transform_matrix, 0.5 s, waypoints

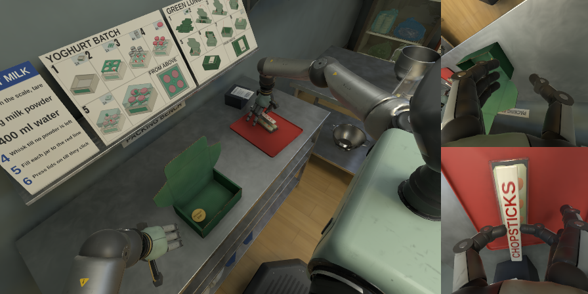R 617 -539 51, 0 0 -100, 26 96 0, 20, tips 0 -21 129, 23 82 143, 0 16 130, -23 87 141. L 472 253 197, 16 -34 -93, 54 82 -20, 52, tips 0 36 145, 23 -34 147, 0 -34 147, -23 -34 147. Base. Camera 174 314 886, 44 -49 -76, -77 -63 -4
right matrix: -0.965 0.263 -0.005 0.617 0.263 0.965 -0.003 -0.539 0.004 -0.004 -1.000 0.051; gripper: 0.020; thumb: 0.000 -0.021 0.129; index: 0.023 0.082 0.143; middle: 0.000 0.016 0.130; ring: -0.023 0.087 0.141
left matrix: -0.825 0.540 0.164 0.472 0.467 0.816 -0.340 0.253 -0.317 -0.205 -0.926 0.197; gripper: 0.052; thumb: 0.000 0.036 0.145; index: 0.023 -0.034 0.147; middle: 0.000 -0.034 0.147; ring: -0.023 -0.034 0.147
base: 0.000 0.000 0.000

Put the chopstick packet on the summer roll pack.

right matrix: -0.963 0.269 -0.001 0.618 0.269 0.963 -0.009 -0.540 -0.001 -0.009 -1.000 0.032; gripper: 0.006; thumb: 0.000 -0.020 0.128; middle: 0.000 0.013 0.129; ring: -0.023 0.089 0.140
left matrix: -0.827 0.539 0.159 0.472 0.466 0.816 -0.342 0.253 -0.314 -0.209 -0.926 0.197; index: 0.023 -0.033 0.147
